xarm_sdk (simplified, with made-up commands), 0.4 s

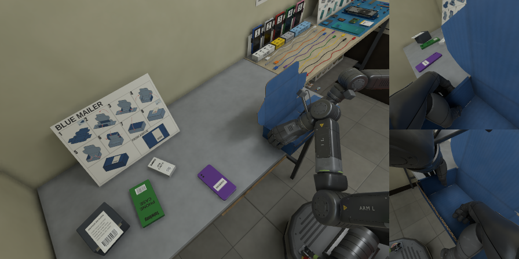R 376 -63 832, -35 28 -90, 83 53 -16, 70, tips 15 4 124, 21 89 125, 4 89 125, -13 90 121, -27 90 109. L 453 92 836, 30 -6 -95, -36 -93 -6, 9, tips 15 -31 122, 20 -58 125, 3 -52 124, -13 -52 122, -28 -54 109. Base. Camera 177 598 1575, 57 -31 -76, -62 -78 -14
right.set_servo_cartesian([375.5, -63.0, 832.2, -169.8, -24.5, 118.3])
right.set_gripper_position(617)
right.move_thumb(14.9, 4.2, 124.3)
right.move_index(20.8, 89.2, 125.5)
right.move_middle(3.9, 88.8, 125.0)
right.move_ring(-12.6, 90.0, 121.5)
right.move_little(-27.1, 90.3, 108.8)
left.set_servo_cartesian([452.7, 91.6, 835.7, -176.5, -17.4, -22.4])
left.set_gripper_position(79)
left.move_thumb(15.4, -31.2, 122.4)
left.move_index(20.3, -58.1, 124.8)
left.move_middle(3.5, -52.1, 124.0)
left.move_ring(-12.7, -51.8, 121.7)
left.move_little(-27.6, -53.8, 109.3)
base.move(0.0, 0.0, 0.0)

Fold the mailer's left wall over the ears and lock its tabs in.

right.set_servo_cartesian([369.4, -64.7, 818.2, -166.2, -25.3, 116.9])
right.move_thumb(15.3, 4.8, 124.6)
right.move_index(20.8, 89.4, 125.5)
right.move_middle(3.8, 88.3, 124.8)
right.move_ring(-19.2, 98.0, 122.4)
right.move_little(-27.3, 92.1, 108.9)
left.set_servo_cartesian([453.0, 90.1, 830.3, -176.8, -17.2, -22.8])
left.set_gripper_position(0)
left.move_thumb(18.4, -53.2, 115.5)
left.move_index(19.3, -37.1, 117.3)
left.move_middle(4.5, -40.1, 119.9)
left.move_ring(-12.7, -47.8, 121.7)
left.move_little(-27.6, -49.8, 109.3)
base.move(0.1, 0.2, 0.0)
